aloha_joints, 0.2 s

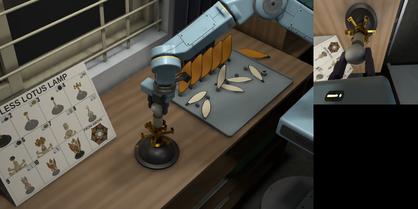R joints -41 53 21 73 -37 67 -51, 444 499 220, 0 1 -100, -99 -14 0, 43. Torso joints 532. Base. Camera -198 1240 1139, 50 -55 -67, -73 -68 2
[-0.724, 0.918, 0.359, 1.282, -0.653, 1.169, -0.898, 0.59, 0.532, 0.000, 0.000, 0.000]

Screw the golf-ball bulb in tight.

[-0.791, 0.926, 0.251, 1.237, -0.555, 1.180, -0.477, 0.47, 0.532, 0.000, 0.000, 0.000]
